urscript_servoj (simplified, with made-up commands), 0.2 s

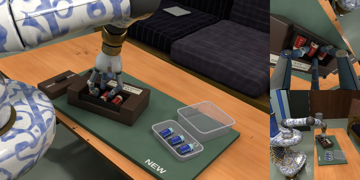R joints 11 74 58 97 -69 54 -53, 467 252 536, -7 9 -99, -59 80 12, 38, tips 0 -27 147, 23 14 146, -23 14 147. Torso joints 316. Base. Camera 29 -635 1164, 45 72 -53, 87 -48 10
servoj([0.1933, 1.2889, 1.0154, 1.6945, -1.2008, 0.9368, -0.9265])
rq_move(187)
set_thumb([0.000, -0.027, 0.147])
set_index([0.023, 0.014, 0.146])
set_middle([-0.023, 0.014, 0.147])
set_torso([0.316])
set_base([0.000, 0.000, 0.0000])

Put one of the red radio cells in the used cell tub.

servoj([0.1826, 1.3062, 0.9938, 1.6878, -1.2186, 0.9155, -0.9191])
set_thumb([0.000, -0.027, 0.146])
set_index([0.023, 0.014, 0.147])
